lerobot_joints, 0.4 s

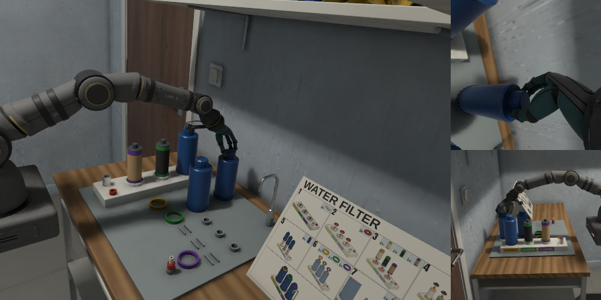R joints 5 56 0 49 -6 31 -30, 726 -77 187, 15 -41 -90, 94 35 0, 35, tips 13 14 104, 21 62 105, 5 62 105. Torso joints 573. Base. Camera 66 -805 608, 61 69 -39, 78 -62 12
{"j1.pos": 5.3, "j2.pos": 56.4, "j3.pos": 0.3, "j4.pos": 48.9, "j5.pos": -6.5, "j6.pos": 30.9, "j7.pos": -30.1, "grip.pos": 43, "thumb_x.pos": 13.0, "thumb_y.pos": 14.5, "thumb_z.pos": 104.4, "index_x.pos": 20.5, "index_y.pos": 62.0, "index_z.pos": 105.4, "middle_x.pos": 5.5, "middle_y.pos": 62.1, "middle_z.pos": 104.9, "t1.pos": 572.8, "forward.pos": 0.0, "left.pos": 0.0, "turn_left.pos": 0.0}

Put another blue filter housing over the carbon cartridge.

{"j1.pos": 6.5, "j2.pos": 52.5, "j3.pos": 2.8, "j4.pos": 43.7, "j5.pos": -5.6, "j6.pos": 39.9, "j7.pos": -34.0, "grip.pos": 25, "thumb_x.pos": 14.0, "thumb_y.pos": 35.0, "thumb_z.pos": 99.5, "index_x.pos": 19.1, "index_y.pos": 50.6, "index_z.pos": 103.2, "middle_x.pos": 5.3, "middle_y.pos": 51.6, "middle_z.pos": 101.8, "t1.pos": 572.9, "forward.pos": 0.0, "left.pos": -0.1, "turn_left.pos": 0.0}
